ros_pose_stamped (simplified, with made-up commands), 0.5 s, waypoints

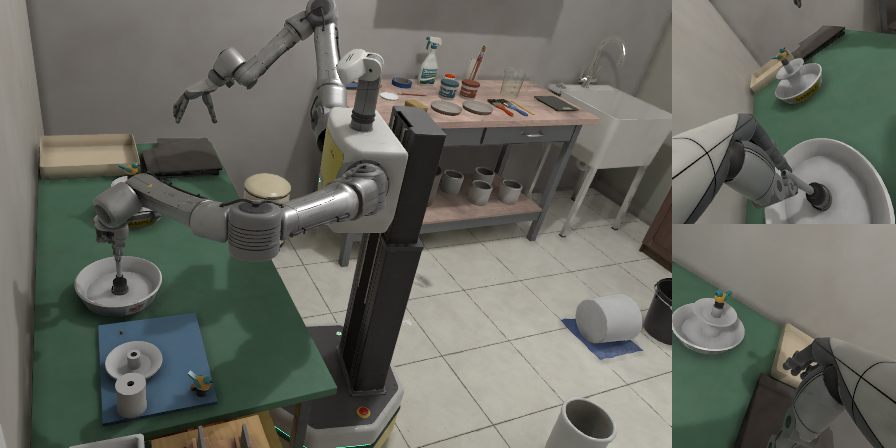R 489 -464 234, 0 0 -100, 100 0 0, 104, tips 9 -10 133, 25 112 135, 7 113 135, -11 113 131. L 690 172 133, 1 0 -100, -33 94 0, 1, tips 16 -36 135, 17 -60 136, 7 -49 68, -11 -46 60. Base. Camera 522 1380 1008, -26 -81 -53, -97 21 15
right_pose: {position: {x: 0.4893, y: -0.4635, z: 0.2342}, orientation: {x: -0.707, y: -0.707, z: 0.001, w: 0.002}}
right_gripper: {position: 0.1037}
right_thumb: {thumb_x: 0.0088, thumb_y: -0.0100, thumb_z: 0.1331}
right_index: {index_x: 0.0249, index_y: 0.1122, index_z: 0.1349}
right_middle: {middle_x: 0.0065, middle_y: 0.1127, middle_z: 0.1353}
right_ring: {ring_x: -0.0114, ring_y: 0.1131, ring_z: 0.1313}
left_pose: {position: {x: 0.6898, y: 0.1720, z: 0.1334}, orientation: {x: -0.168, y: 0.986, z: 0.000, w: 0.003}}
left_gripper: {position: 0.0015}
left_thumb: {thumb_x: 0.0162, thumb_y: -0.0365, thumb_z: 0.1349}
left_index: {index_x: 0.0173, index_y: -0.0598, index_z: 0.1364}
left_middle: {middle_x: 0.0070, middle_y: -0.0485, middle_z: 0.0680}
left_ring: {ring_x: -0.0107, ring_y: -0.0461, ring_z: 0.0604}
base: {forward: 0.0000, left: 0.0000, turn_left: 0.000}

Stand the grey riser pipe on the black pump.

right_pose: {position: {x: 0.4886, y: -0.4635, z: 0.2347}, orientation: {x: -0.707, y: -0.707, z: 0.001, w: 0.001}}
left_pose: {position: {x: 0.6893, y: 0.1726, z: 0.1476}, orientation: {x: -0.168, y: 0.986, z: 0.000, w: 0.000}}
left_gripper: {position: 0.0061}
left_thumb: {thumb_x: 0.0154, thumb_y: -0.0318, thumb_z: 0.1346}
left_index: {index_x: 0.0167, index_y: -0.0640, index_z: 0.1360}
left_middle: {middle_x: 0.0070, middle_y: -0.0480, middle_z: 0.0682}
left_ring: {ring_x: -0.0107, ring_y: -0.0459, ring_z: 0.0607}
base: {forward: 0.0001, left: -0.0001, turn_left: 0.000}
